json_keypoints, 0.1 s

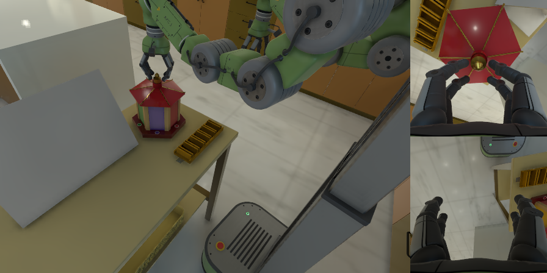R 434 -260 1064, 0 0 -100, 0 100 0, 126, tips 18 -74 147, 18 74 147, -18 74 147, -18 -74 147. L 613 111 1025, 0 0 -100, 77 64 0, 34, tips 18 25 146, 18 -25 146, -18 -25 147, -18 25 146. Base. Camera -18 605 1480, 43 -58 -69, -74 -67 10
{"right": {"points": [433.8, -259.7, 1184.0, 433.6, -332.7, 1064.0, 433.6, -186.6, 1064.0], "thumb": [18.4, -73.8, 146.7], "index": [18.4, 73.7, 146.7], "middle": [-18.4, 73.7, 146.7], "ring": [-18.4, -73.7, 146.7]}, "left": {"points": [613.0, 111.2, 1145.3, 633.5, 128.4, 1025.2, 591.5, 93.7, 1025.4], "thumb": [18.1, 25.0, 146.3], "index": [18.4, -25.4, 146.3], "middle": [-18.4, -25.3, 146.6], "ring": [-18.4, 25.4, 146.4]}, "base": [0.0, 0.0, 0.000]}

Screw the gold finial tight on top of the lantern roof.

{"right": {"points": [433.8, -259.6, 1183.9, 433.7, -332.7, 1064.0, 433.7, -186.6, 1063.9]}, "left": {"points": [617.5, 118.5, 1145.7, 628.1, 143.4, 1025.6, 607.1, 92.8, 1025.8], "thumb": [18.1, 24.5, 146.0], "index": [18.4, -26.1, 146.3], "middle": [-18.4, -25.2, 146.5], "ring": [-18.4, 25.1, 146.3]}}
